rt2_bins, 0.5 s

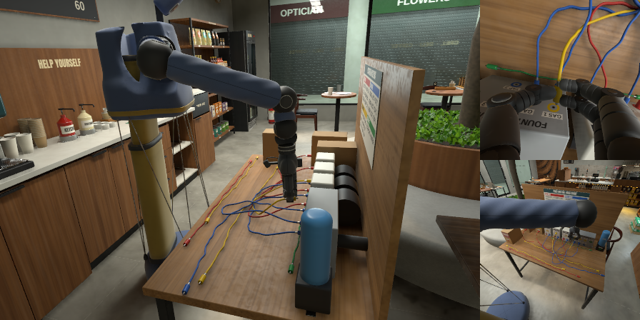R 667 -780 138, 7 -2 -100, 13 99 -2, 4, tips 0 -18 160, 15 7 162, -15 10 162. Base. Camera 544 -1743 637, -5 94 -34, 100 4 -5

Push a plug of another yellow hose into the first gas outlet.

0 89 123 135 127 128 89 255 128 128 128 128 128 128 128 128 128 128 128 128
